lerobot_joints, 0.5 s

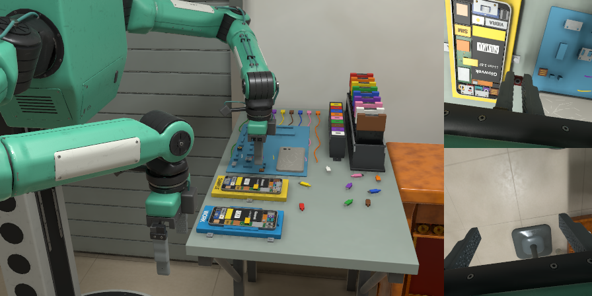R joints 63 79 -79 132 -104 82 -127, 395 -360 149, 0 0 -100, 0 100 0, 110. L joints 72 45 -97 114 70 -78 73, 481 180 65, -1 0 -100, -1 100 0, 12. Torso joints 692. Base. Camera 626 -1063 666, -18 89 -41, 98 18 -3
{"right_j1.pos": 63.3, "right_j2.pos": 79.3, "right_j3.pos": -78.7, "right_j4.pos": 131.7, "right_j5.pos": -103.6, "right_j6.pos": 82.2, "right_j7.pos": -127.2, "right_grip.pos": 100, "left_j1.pos": 72.5, "left_j2.pos": 44.8, "left_j3.pos": -97.3, "left_j4.pos": 114.4, "left_j5.pos": 70.4, "left_j6.pos": -77.7, "left_j7.pos": 72.8, "left_grip.pos": 11, "t1.pos": 692.4, "forward.pos": 0.0, "left.pos": 0.0, "turn_left.pos": 0.0}

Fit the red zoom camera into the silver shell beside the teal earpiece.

{"right_j1.pos": 63.3, "right_j2.pos": 79.3, "right_j3.pos": -78.6, "right_j4.pos": 131.7, "right_j5.pos": -103.5, "right_j6.pos": 82.2, "right_j7.pos": -127.2, "right_grip.pos": 100, "left_j1.pos": 73.2, "left_j2.pos": 25.0, "left_j3.pos": -96.6, "left_j4.pos": 102.5, "left_j5.pos": 72.1, "left_j6.pos": -80.1, "left_j7.pos": 80.2, "left_grip.pos": 10, "t1.pos": 692.2, "forward.pos": 0.0, "left.pos": 0.0, "turn_left.pos": 0.0}
